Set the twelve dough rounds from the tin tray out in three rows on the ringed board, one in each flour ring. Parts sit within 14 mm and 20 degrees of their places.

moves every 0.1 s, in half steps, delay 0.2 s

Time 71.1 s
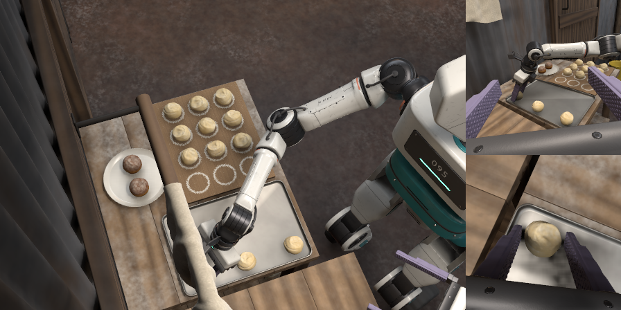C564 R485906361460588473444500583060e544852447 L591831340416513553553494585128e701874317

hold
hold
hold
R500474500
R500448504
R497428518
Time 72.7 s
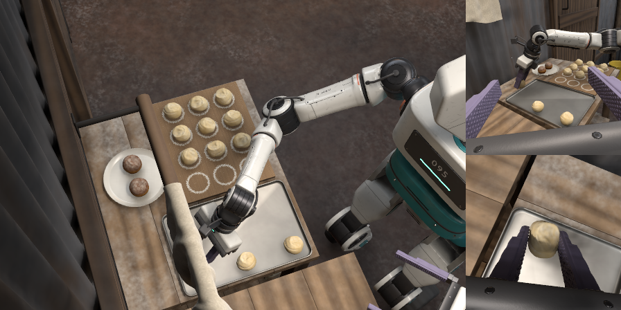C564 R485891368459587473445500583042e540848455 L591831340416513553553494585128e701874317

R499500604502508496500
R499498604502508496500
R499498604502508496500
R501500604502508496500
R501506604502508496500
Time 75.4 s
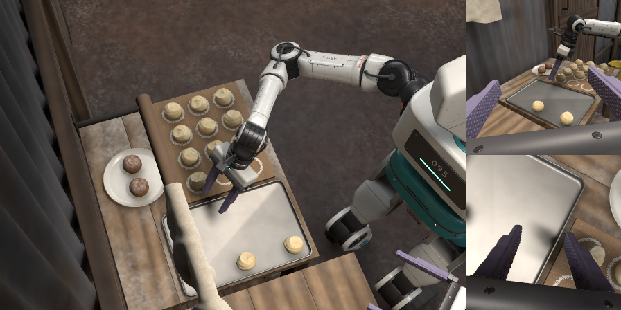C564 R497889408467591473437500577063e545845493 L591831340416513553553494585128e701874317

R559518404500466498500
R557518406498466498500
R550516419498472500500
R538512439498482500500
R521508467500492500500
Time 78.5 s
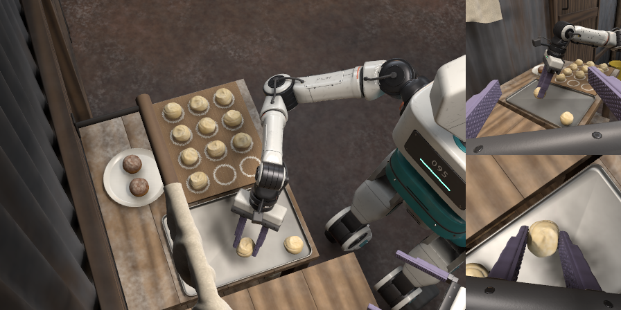C564 R518890375482591462409500542041e541850472 L591831340416513553553494585128e701874317

hold
R493500528500508498500
R486500562500520498504
R480498585500528498500
R477498595502530498500
R477500599502530498497
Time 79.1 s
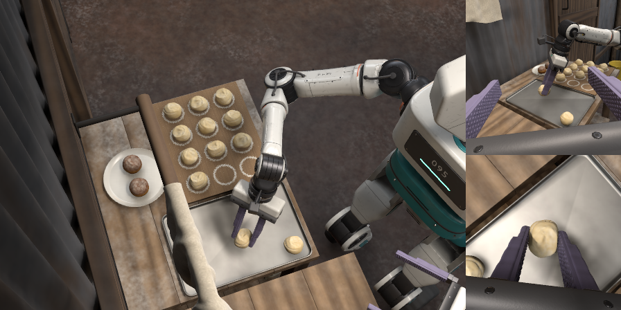C564 R516890384479591464414500551042e542850478 L591831340416513553553494585128e701874317

R475498601502532498500
R475498603502532498500
R477500601502532498500
R477508601504532498500
R477516599504532498500
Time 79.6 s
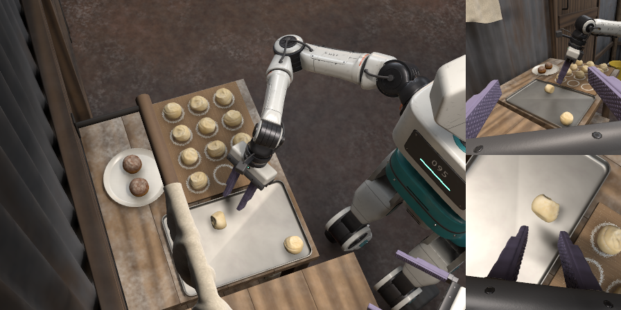C564 R510890412471592472433501574042e548843500 L591831340416513553553494585128e701874317

R480534587502530498500
R482550574502526498500
R489556546502516500500
R495548520500504500521
R500530506500500500500
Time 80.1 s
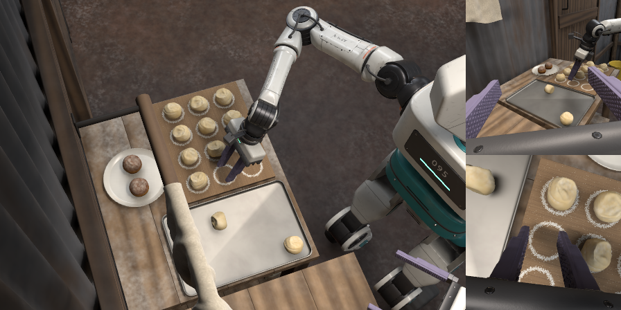C564 R504899435466593483455500589042e556832515 L591831340416513553553494585128e701874317

R500514502
hold
hold
hold
hold
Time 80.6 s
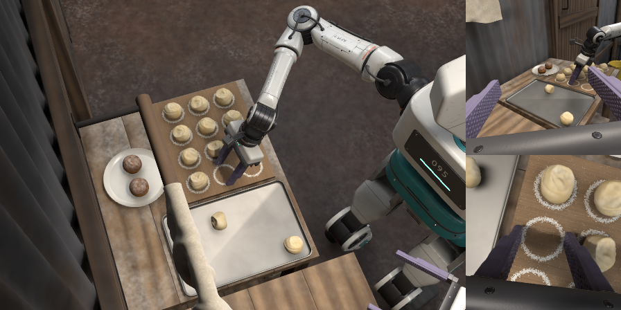C564 R504904436466593483456500590062e557833516 L591831340416513553553494585128e701874317

hold
R500474494500500500503
R498450486
R493444466502502496500
R492454446504502488500
R492474442509506480500
R496492446511508472500
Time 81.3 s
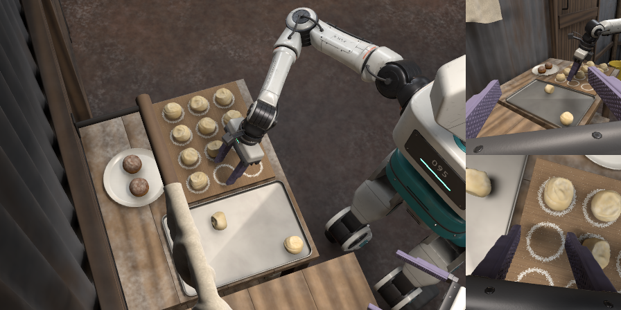C564 R503896433467593484456500590066e554835513 L591831340416513553553494585128e701874317

R498500446513508468500
R500502446513508468500
R500502446513510468500
R500502446513510468500e471480399
R500502446513508470500e473460403
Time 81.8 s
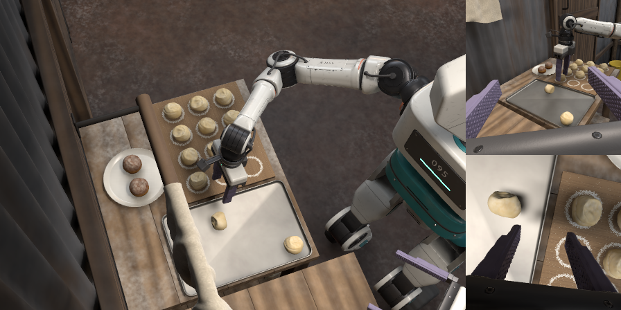C564 R502893419489599493462502592066e542845485 L591831340416513553553494585128e701874317

R495500450511508470500e479452399
R495500454511510472500e491456398
R495498458509510476500e501462396
R499500472506506484500
hold
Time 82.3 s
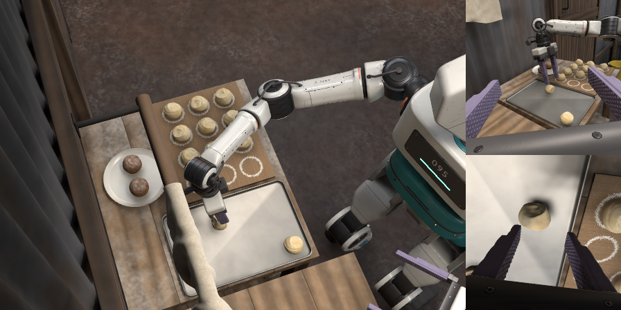C564 R502893403522597506471501596066e536835456 L591831340416513553552494585128e701874317

R498502500
hold
hold
R500520500
R500546502
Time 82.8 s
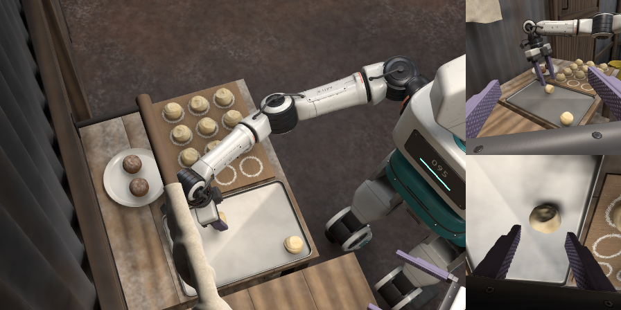C564 R502893399529595508473500596066e537832445 L591831340416513553553494585128e701874317

R500558502
R500556500500500502476
R500540500
R500522500
R500508500
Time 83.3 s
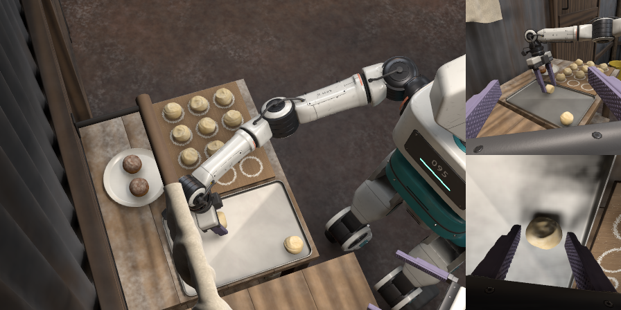C564 R502904399529595508474500596066e538836445 L591831340416513553553494585128e701874317

hold
hold
hold
hold
hold
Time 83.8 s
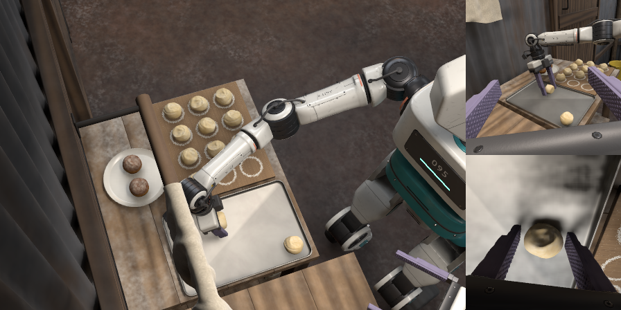C564 R502907399528596508474500596066e538838445 L591831340416513553553494585128e701874317

hold
R500476500
R500448500
R500422500
R500414500500500498500
